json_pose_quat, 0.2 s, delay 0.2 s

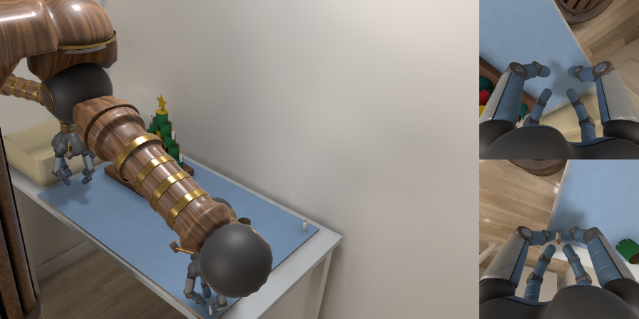R 306 -410 62, 0 0 -100, 91 -42 0, 28, tips 0 -24 178, 24 0 179, 0 24 179, -24 0 179. L 357 265 122, 0 0 -100, -99 -13 0, 56, tips 0 38 179, 38 0 179, 0 -38 179, -37 0 178. Base. Camera -380 -985 1021, 69 52 -50, 63 -77 7
{"right": {"position": [0.306, -0.410, 0.062], "rotation": [0.001, -0.843, -0.538, -0.001], "gripper": 0.028, "thumb": [0.000, -0.024, 0.178], "index": [0.024, 0.000, 0.179], "middle": [0.000, 0.024, 0.179], "ring": [-0.024, 0.000, 0.179]}, "left": {"position": [0.357, 0.265, 0.122], "rotation": [0.000, -0.751, 0.660, -0.002], "gripper": 0.056, "thumb": [0.000, 0.038, 0.179], "index": [0.038, 0.000, 0.179], "middle": [0.000, -0.038, 0.179], "ring": [-0.037, 0.000, 0.178]}, "base": [0.000, 0.000, 0.000]}

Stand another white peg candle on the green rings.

{"right": {"position": [0.306, -0.410, 0.046], "rotation": [0.000, -0.843, -0.538, -0.001], "gripper": 0.014, "thumb": [0.000, -0.017, 0.179], "index": [0.017, 0.000, 0.179], "middle": [0.000, 0.017, 0.179], "ring": [-0.016, 0.000, 0.179]}, "left": {"index": [0.037, 0.000, 0.178]}}
